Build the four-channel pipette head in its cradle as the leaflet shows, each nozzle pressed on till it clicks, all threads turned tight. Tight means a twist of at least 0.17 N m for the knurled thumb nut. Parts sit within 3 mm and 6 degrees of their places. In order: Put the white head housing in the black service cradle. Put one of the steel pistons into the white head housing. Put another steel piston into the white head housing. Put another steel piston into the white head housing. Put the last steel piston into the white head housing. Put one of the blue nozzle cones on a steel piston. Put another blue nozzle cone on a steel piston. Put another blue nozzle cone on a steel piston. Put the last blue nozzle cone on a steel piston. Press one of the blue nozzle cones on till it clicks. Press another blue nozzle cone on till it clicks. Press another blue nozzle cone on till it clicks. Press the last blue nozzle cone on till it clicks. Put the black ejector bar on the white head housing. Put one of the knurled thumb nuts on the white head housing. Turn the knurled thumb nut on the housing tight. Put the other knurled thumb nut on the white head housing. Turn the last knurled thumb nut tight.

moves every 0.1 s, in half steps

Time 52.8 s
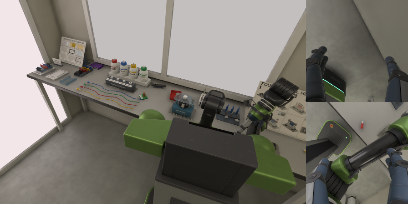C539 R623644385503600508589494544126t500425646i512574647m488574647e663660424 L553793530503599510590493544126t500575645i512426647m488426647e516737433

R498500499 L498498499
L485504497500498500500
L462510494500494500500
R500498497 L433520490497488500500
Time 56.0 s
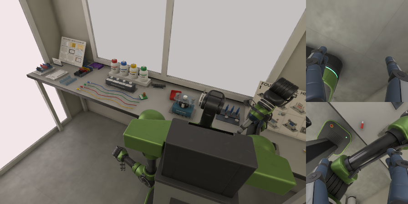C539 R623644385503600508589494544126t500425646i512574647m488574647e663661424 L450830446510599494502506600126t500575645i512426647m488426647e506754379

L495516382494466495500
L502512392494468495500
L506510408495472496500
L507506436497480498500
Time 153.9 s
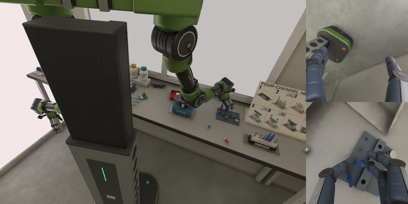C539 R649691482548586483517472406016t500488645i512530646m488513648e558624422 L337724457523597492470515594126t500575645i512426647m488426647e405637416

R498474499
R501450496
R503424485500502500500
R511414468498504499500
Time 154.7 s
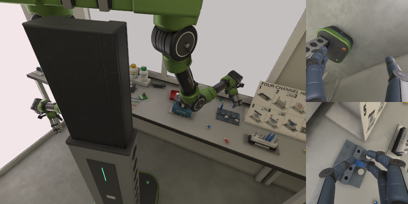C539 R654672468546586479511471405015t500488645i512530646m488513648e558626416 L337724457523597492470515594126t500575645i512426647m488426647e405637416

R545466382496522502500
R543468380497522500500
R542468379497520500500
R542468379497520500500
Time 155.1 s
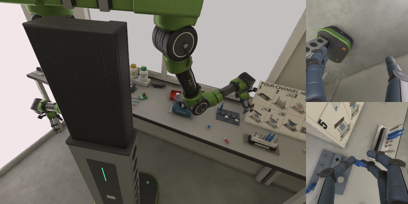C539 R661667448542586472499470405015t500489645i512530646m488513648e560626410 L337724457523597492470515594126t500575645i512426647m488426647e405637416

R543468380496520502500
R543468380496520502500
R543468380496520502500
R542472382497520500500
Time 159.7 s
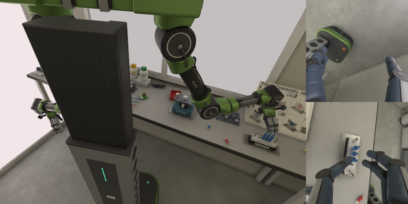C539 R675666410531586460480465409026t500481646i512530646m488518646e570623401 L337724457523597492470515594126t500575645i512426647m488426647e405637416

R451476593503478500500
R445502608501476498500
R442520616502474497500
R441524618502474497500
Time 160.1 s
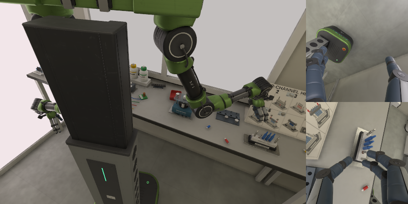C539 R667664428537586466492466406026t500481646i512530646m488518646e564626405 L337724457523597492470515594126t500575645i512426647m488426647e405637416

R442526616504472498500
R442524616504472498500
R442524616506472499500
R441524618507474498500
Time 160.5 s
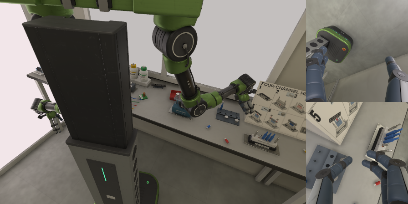C539 R657669449543586474507468406026t500481646i512530646m488518646e557628410 L337724457523597492470515594126t500575645i512426647m488426647e405637416

R442526616507474498500
R442526616504472498500
R445524616504472498500
R446524614504474498500
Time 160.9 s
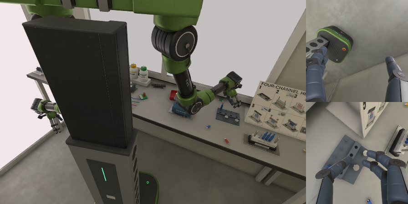C539 R647673470548586484522470407026t500481646i512530646m488518646e553628414 L337724457523597492470515594126t500575645i512426647m488426647e405637416

R452520599506478499500
R460516578504482501500
R476508547503488500500
hold
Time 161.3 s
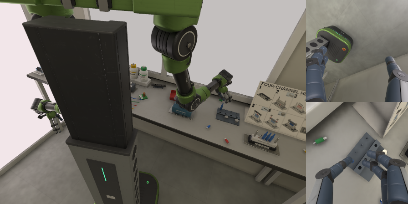C539 R640677486550586491533472410026t500481646i512530646m488518646e552628419 L337724457523597492470515594126t500575645i512426647m488426647e405637416

R498500503
hold
hold
hold
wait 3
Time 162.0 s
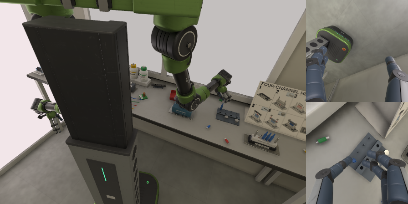C539 R640677486550586492534472410026t500481646i512530646m488518646e552628419 L337724457523597492470515594126t500575645i512426647m488426647e405637416

R500518497
R501538496
R501558496502500501500
R500560497
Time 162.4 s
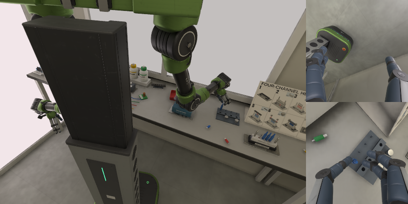C539 R640684486550586492534472410026t500481646i512530646m488518646e552628419 L337724457523597492470515594126t500575645i512426647m488426647e405637416

R498552499
R498538499
R498522499
hold
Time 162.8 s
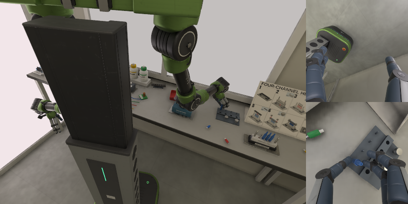C539 R640691486550586492534472410026t500481646i512530646m488518646e553627419 L337724457523597492470515594126t500575645i512426647m488426647e405637416

hold
hold
Rt500505500m500497501
hold
Rt500505500
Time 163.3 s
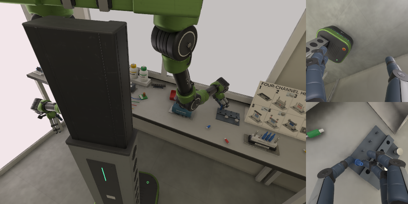C539 R640691486550586492534472410021t500485646i512530646m488516647e553627419 L337724457523597492470515594126t500575645i512426647m488426647e405637416

Rm500497500
Rt500502500m500496500
hold
Rm500496500
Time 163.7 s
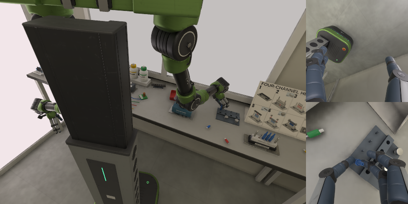C539 R640691486550586492534472410018t500487646i512530646m488513648e553627419 L337724457523597492470515594126t500575645i512426647m488426647e405637416

Rt500502499m500496499
Rt500503498m500495499
Rt500504498
Rt500504498
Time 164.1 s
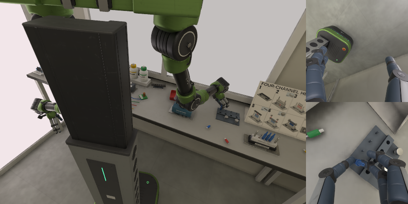C539 R640691486550586492534472410016t500488645i512530646m488513648e553627419 L337724457523597492470515594126t500575645i512426647m488426647e405637416

hold
Rt500504499
R501494498
R501474498
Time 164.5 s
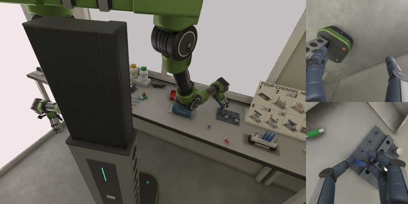C539 R640690486550586492534472410016t500488645i512530646m488513648e553627419 L337724457523597492470515594126t500575645i512426647m488426647e405637416

R501448496
R505424484500504500500
R513414465498508499500
R526424435497514500500
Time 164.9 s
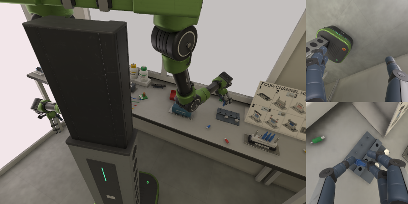C539 R641678483550586491531472409016t500488645i512530646m488513648e552628418 L337724457523597492470515594126t500575645i512426647m488426647e405637416

R538440408497520500500
R545456389496526502500
R549464382497528500500
R552468379497528500500
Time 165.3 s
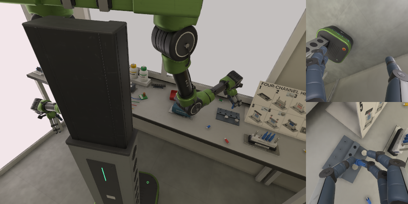C539 R649670464547586482518471406016t500488645i512530646m488513648e553629413 L337724457523597492470515594126t500575645i512426647m488426647e405637416

R550470378497528500500
R550468378496528502500
R549468380494528501500
R552468379496528499500
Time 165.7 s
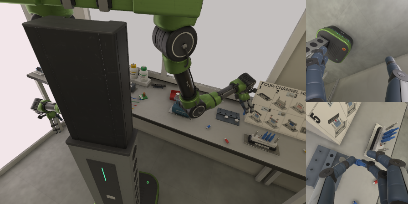C539 R658665442543586473502469405016t500488645i512530646m488513648e556629408 L337724457523597492470515594126t500575645i512426647m488426647e405637416

R550468378497528500500
R550468378497528500500
R549472380496528502500
R547492386496526502500
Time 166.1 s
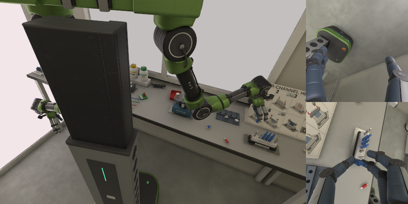C539 R667660421537586465486468406016t500488645i512530646m488513648e562627404 L337724457523597492470515594126t500575645i512426647m488426647e405637416

R543516398497524500500
R528540429497516500500
R513548462498510499500
R502538487
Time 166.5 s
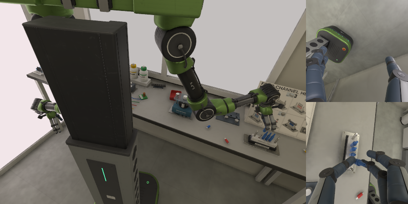C539 R672666410533586460477466409016t500488645i512530646m488513648e566625400 L337724457523597492470515594126t500575645i512426647m488426647e405637416

hold
hold
hold
hold
hold
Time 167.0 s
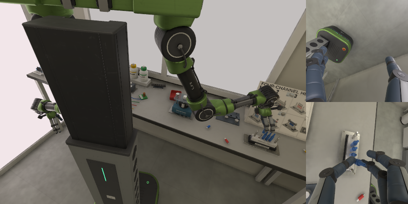C539 R672668409533586460477466409016t500488645i512530646m488513648e565626400 L337724457523597492470515594126t500575645i512426647m488426647e405637416

R499502502498500503500
R500506503496500505500
R500510503496500505500
R500516500498500503500
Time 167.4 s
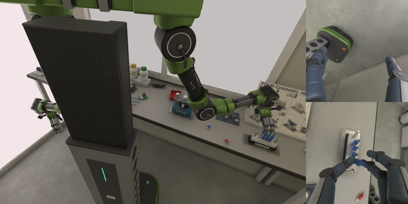C539 R672669410531586459478464409016t500488645i512530646m488513648e567625401 L337724457523597492470515594126t500575645i512426647m488426647e405637416

R500520500
R498526499499500502500
R498530499
R498534499
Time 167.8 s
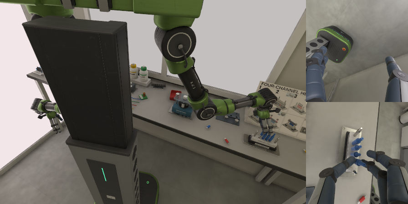C539 R672674410530586458478463410016t500488645i512530646m488513648e567625401 L337724457523597492470515594126t500575645i512426647m488426647e405637416

R498536499
R497536498
R497524498
hold
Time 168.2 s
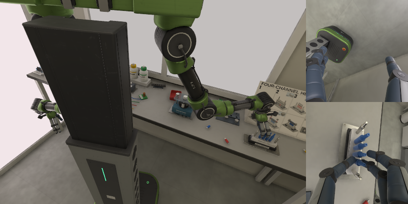C539 R672680410530586458478463410016t500488645i512530646m488513648e567625401 L337724457523597492470515594126t500575645i512426647m488426647e405637416

hold
hold
hold
hold
Rt500497499m500503500
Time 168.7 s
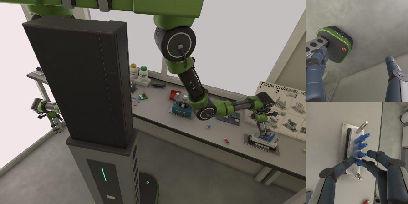C539 R672680410530586458478463410016t500488645i512530646m488513648e567625401 L337724457523597492470515594126t500575645i512426647m488426647e405637416

hold
Rt500497499
Rt500495500m500503500
Rt500495501m500502499
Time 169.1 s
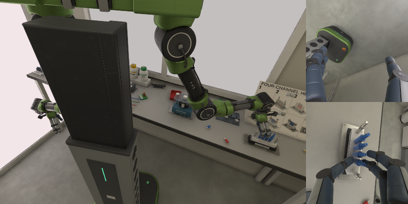C539 R672680410530586458478463410022t500484644i512530646m488516648e567625401 L337724457523597492470515594126t500575645i512426647m488426647e405637416

Rm500503499
Rm500502499
Rm500501499
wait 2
R498474499t500488500m500512500
R500448497t500480500i500508500m500520500
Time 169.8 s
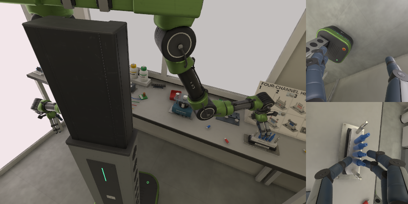C539 R672679410530586458478463410029t500479645i512530646m488520647e567625401 L337724457523597492470515594126t500575645i512426647m488426647e405637416

R498420496504500498500t500482500
R496414489508500499500i500507500
R489436477521502495500
R485470464532504494500
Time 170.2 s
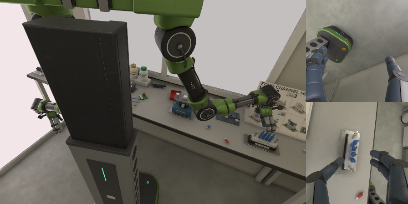C539 R672666409531587462478468408059t500461645i512537646m488537647e566625400 L337724457523597492470515594126t500575645i512426647m488426647e405637416

R479500455542506491500
R480508453543504492500
R482510460538504493500
R485506469528504493500
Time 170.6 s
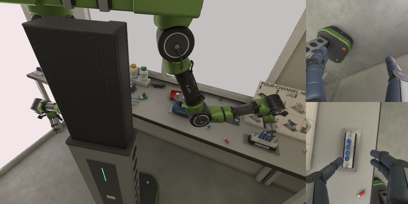C539 R668667402535592483474492404059t500461645i512538646m488538647e560629393 L337724456523597492470515594126t500575645i512426647m488426647e405637416

R490504483516502495500
hold
hold
hold
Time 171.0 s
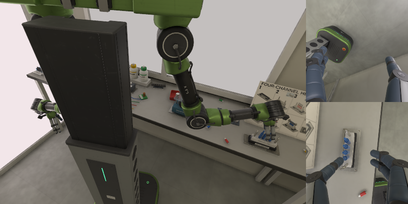C539 R667667400537593490473500404059t500461645i512538646m488538647e557630391 L337724457523597492470515594126t500575645i512426647m488426647e405637416

R500508497
R500520497499502502500
R500532497
R497538498
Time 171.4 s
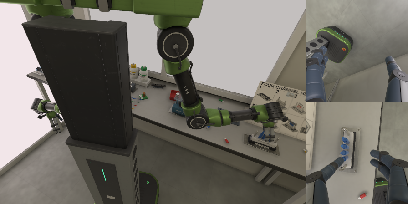C539 R668671400536593489473500404059t500461645i512538646m488538647e557630391 L337724457523597492470515594126t500575645i512426647m488426647e405637416

R497538498
R492548497
R494548495499500504500
R495542496t500498502
